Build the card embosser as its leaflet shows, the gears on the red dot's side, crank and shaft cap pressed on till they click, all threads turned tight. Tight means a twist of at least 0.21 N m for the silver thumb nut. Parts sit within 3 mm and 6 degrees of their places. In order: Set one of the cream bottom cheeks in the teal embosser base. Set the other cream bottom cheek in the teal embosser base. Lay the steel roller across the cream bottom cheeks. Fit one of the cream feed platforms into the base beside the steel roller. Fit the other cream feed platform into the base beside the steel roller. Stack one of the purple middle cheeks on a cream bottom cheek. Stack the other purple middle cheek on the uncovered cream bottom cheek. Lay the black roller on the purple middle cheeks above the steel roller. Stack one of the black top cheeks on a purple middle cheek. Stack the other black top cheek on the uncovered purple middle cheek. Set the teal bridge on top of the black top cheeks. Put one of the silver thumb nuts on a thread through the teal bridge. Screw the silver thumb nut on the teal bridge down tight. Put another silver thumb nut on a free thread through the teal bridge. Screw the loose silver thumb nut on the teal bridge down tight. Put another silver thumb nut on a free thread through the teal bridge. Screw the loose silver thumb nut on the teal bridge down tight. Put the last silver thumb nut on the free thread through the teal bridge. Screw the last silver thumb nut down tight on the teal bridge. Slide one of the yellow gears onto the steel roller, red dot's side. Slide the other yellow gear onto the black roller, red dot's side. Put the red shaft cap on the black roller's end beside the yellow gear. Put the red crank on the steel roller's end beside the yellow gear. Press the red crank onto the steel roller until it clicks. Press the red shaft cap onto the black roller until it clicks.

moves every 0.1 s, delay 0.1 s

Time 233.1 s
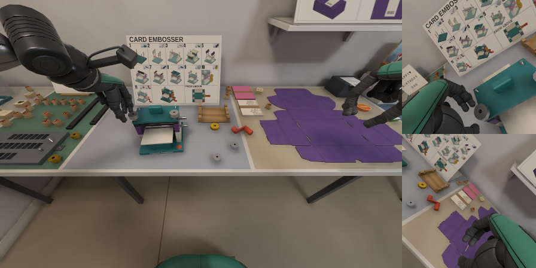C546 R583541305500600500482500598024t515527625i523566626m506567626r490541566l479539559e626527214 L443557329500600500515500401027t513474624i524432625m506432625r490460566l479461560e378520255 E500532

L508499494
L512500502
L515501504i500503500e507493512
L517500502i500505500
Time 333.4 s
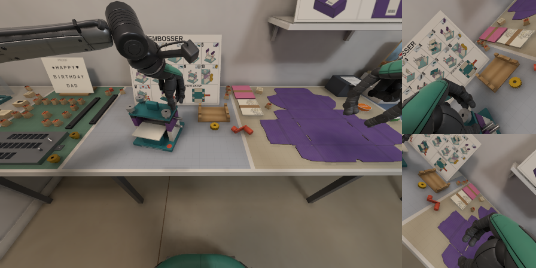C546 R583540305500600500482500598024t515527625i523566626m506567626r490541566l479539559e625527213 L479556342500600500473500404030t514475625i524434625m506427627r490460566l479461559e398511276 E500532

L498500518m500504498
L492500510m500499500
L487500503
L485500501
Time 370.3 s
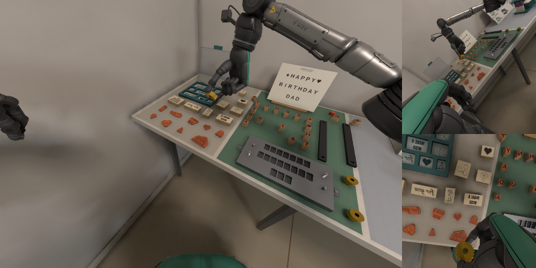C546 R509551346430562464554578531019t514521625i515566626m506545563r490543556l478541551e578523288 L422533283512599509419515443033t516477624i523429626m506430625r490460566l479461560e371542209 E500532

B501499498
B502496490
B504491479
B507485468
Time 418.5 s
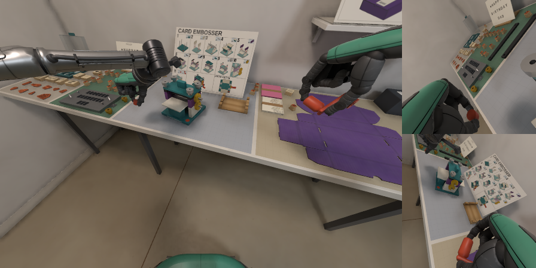C546 R560535310500600500457500590024t515520625i515573625m506545563r490543556l478542551e624526235 L440565358468595501576527441005t516467624i516439625m507455563r490457556l478458551e411513286 E500532

R508501504500503500500t502509499i500492499 L518503493493513511500e513494504
R508501505500503500500 L519503493493513511500
R509501505500503500500 L519502493493514511500
R509502506500503500500 L520502493492514511500
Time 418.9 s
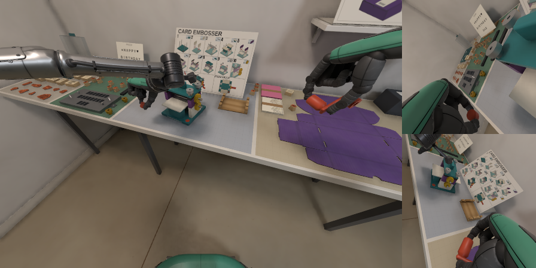C546 R563536312500600500461500592024t516521625i515574625m506545563r490543556l478542551e624526235 L447566356453588500558531425005t516467624i516439625m507455563r490457556l478458551e417510287 E500532

R509501506501503500500 L521502493492514511500
R509501506501503500500t499508498 L521502493492514512500
R510501505500503500500 L522502492493514512500
R510501505500503500500 L523501492493514511500
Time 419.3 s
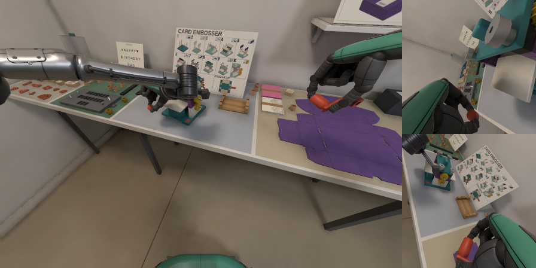C546 R567537314500600500464500593024t517521625i515574625m506545563r490543556l478542551e624526233 L454567353440580501539530413005t516467624i516439625m507455563r490457556l478458551e422509289 E500532

R509501505500503500500 L524501493492513511500e518493502
R509501506500503499500 L524501493492513511500
R509502506 L526501493492513511500
R509502505500502500500 L526502494491514511500
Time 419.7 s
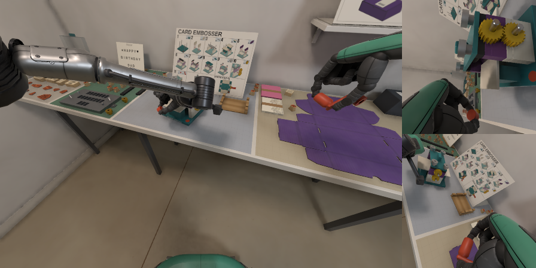C546 R571538317501600500469500595024t515521624i515574625m506545563r490543556l478542551e624526233 L464567350427568507514524404005t516467624i516439625m507455563r490457556l478458551e430507290 E500532

R509501505500503500500 L526501495491514511500
R509501505500504500500 L526501495492513511500
R509501506500503500500 L527501496492513511500
R509501506500503500500 L528502497492513512500e524498500
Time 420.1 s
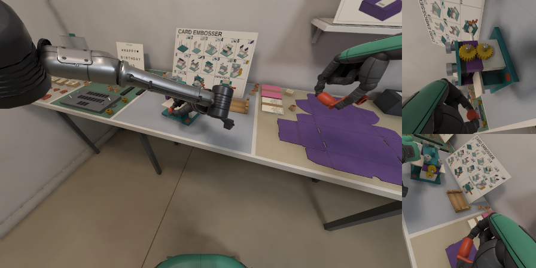C546 R575539319500600500473500596024t515521624i515574625m506545563r490543556l478542551e625527233 L475567348419556514492513401005t516467624i516439625m507455563r490457556l478458551e438507291 E500532

R508501505 L528501498491513512500e526497499
R508501504500502500500 L528501499491512512500t500484495
R508500504501503500500 L527500501491512511500
R507501504 L526502503491512511500e514512502
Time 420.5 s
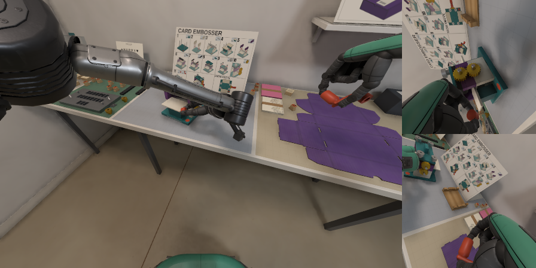C546 R579539321500600500476500597024t515521624i515574625m506545563r490543556l478542551e625527233 L486567347413543523473497404005t516467624i516439625m507455563r490457556l478458551e448506290 E500532

R505501504500502500500 L525502506491512512500e512522505
R505501503500502500500 L524503508491512513500e511525505
R505501503 L522502512491512513500e511522503
R505500503500501500500 L521502514491511513500e513524502
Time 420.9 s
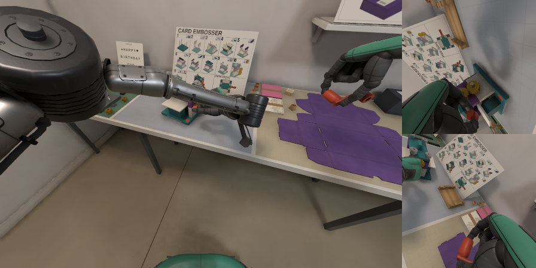C546 R581539322500600500479500598024t515521624i515574625m506545563r490543556l478542551e625527232 L497567350411531533460479411005t515467624i516439625m507455563r490457556l478458551e454513291 E500532

R504500502500501500500t499507499i502490498 L518502517491511513500t503484495e513523501
R503501502500502500500 L516504520491510513500e514522499
R503500502 L513503522491510513500e516521499
R503500502 L511503520492508512500e514518497
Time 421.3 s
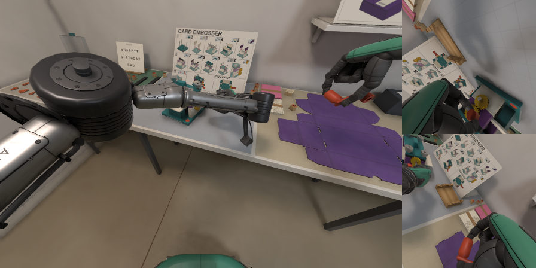C546 R583540324500600500481500598024t514520624i516573625m506545563r490543556l478542551e625527232 L505568359411519542454459421005t516467624i516440625m507455563r490457556l478458551e460523292 E500532

L506501513495506507500e508511499
hold
hold
Rt501509499i500492499
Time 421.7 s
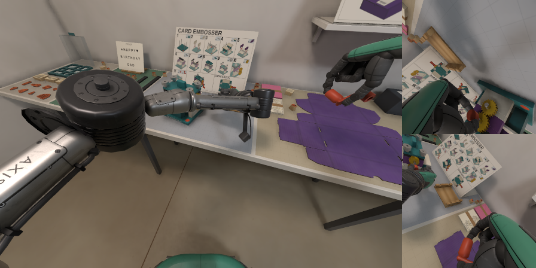C546 R583540324500600500481500598024t514520624i516573625m506545563r490543556l478542551e625527232 L507568363413514547453450427005t516467624i516440625m507455563r490457556l478458551e464528291 E500532

hold
L500500500
hold
hold
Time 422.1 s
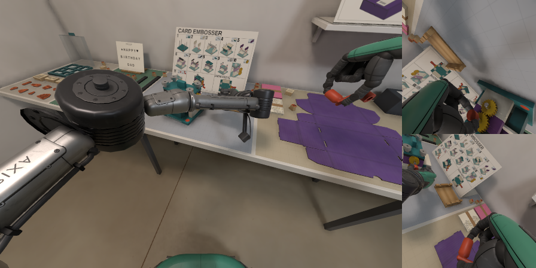C546 R583540324500600500481500598024t515521624i515574625m506545563r490543556l478542551e625527232 L507568363413514547453451427005t516467624i516440625m507455563r490457556l478458551e464528291 E500532

hold
R500500500 L499500500500500501500
L497500501
L496500502501501501500e496505502
L495499502e495507503
L495500502e494507502
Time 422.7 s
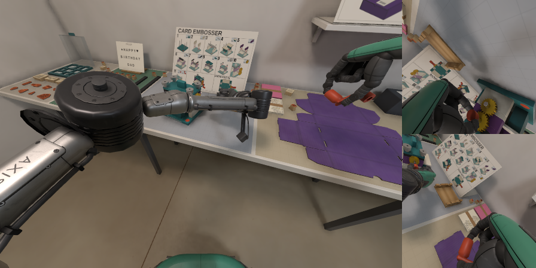C546 R584540324500600500481500598024t515521624i515574625m506545563r490543556l478542551e625527232 L506568364413512548453451427005t516467624i516440625m507455563r490457556l478458551e463528291 E500532

L495500502500500501500e495505501
L496500502e494505500
L497499502e495506500
L497499502e495506500
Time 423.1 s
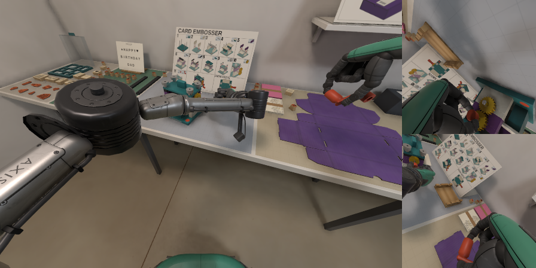C546 R584540324500600500481500598024t515521624i515574625m506545563r490543556l478542551e625527232 L504568365413511548453451427005t516467624i516440625m507455563r490457556l478458551e461531292 E500532

L496500502e495505500
L496500502e494505500
L496500502e494505500
L496500502e494506500
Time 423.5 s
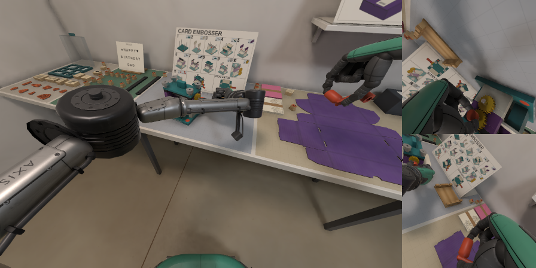C546 R584540324500600500481500598024t515521624i515574625m506545563r490543556l478542551e625527232 L502568366413512548453451427005t516467624i516440625m507455563r490457556l478458551e459533292 E500532

L496499502e495506500
L496500502
hold
hold
